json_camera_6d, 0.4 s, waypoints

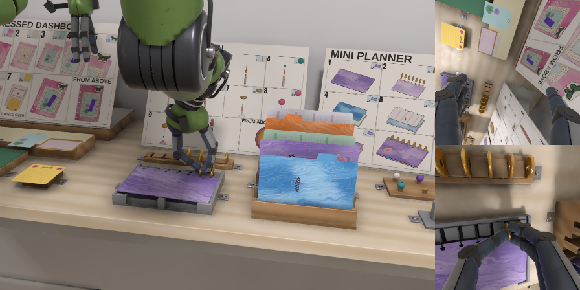R -39 46 987, 21 90 39, 97 -16 -18, 0, tips 0 -5 143, 12 9 146, -12 9 146. L -323 -232 1118, 6 94 33, -5 -32 94, 126, tips 0 75 145, 12 -74 147, -12 -74 147. Base. Camera 434, 3 -94 -35
{"right": {"position": [-0.039, 0.046, 0.987], "rotation": [0.100, -0.418, 0.903, 0.971, -0.155, -0.179], "gripper": 0.000, "thumb": [0.000, -0.005, 0.143], "index": [0.012, 0.009, 0.146], "middle": [-0.012, 0.009, 0.146]}, "left": {"position": [-0.323, -0.232, 1.118], "rotation": [-0.997, 0.071, -0.032, -0.053, -0.324, 0.945], "gripper": 0.126, "thumb": [0.000, 0.075, 0.145], "index": [0.012, -0.074, 0.147], "middle": [-0.012, -0.074, 0.147]}, "base": [0.000, 0.000, 0.000]}

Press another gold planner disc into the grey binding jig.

{"right": {"position": [-0.039, 0.051, 0.989], "rotation": [0.100, -0.416, 0.904, 0.972, -0.155, -0.179], "gripper": 0.000, "thumb": [0.000, 0.017, 0.129], "index": [0.012, -0.012, 0.136], "middle": [-0.012, -0.012, 0.136]}, "left": {"position": [-0.323, -0.232, 1.118], "rotation": [-0.997, 0.071, -0.032, -0.053, -0.324, 0.945], "gripper": 0.126, "thumb": [0.000, 0.075, 0.145], "index": [0.012, -0.074, 0.147], "middle": [-0.012, -0.074, 0.147]}, "base": [0.000, 0.000, 0.000]}
